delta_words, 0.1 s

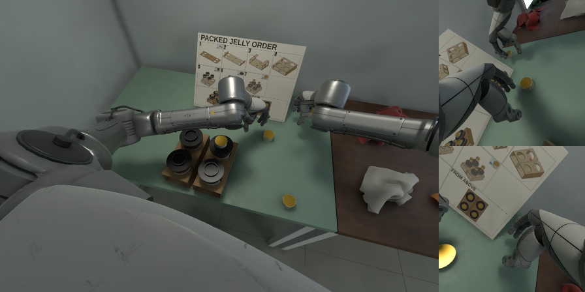R 318 592 527, -1 100 -1, 12 1 99, 53, tips 13 16 134, 26 86 135, 7 86 135, -11 43 71. L 134 586 472, 0 100 -1, -83 0 -56, 53, tips 13 -16 134, 26 -85 135, 7 -86 135, -11 -43 72. Base. Head 28 57. Camera 667, 0 84 54, 100 0 0

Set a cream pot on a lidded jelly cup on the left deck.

R right 37 down 8 away 35 cw 3 close 1t500500500i500500500m500501500r500500499 L right 43 down 14 near 2 ccw 8 tipleft 1 close 1t500500500i500500500m500500500r500500500 B500500500
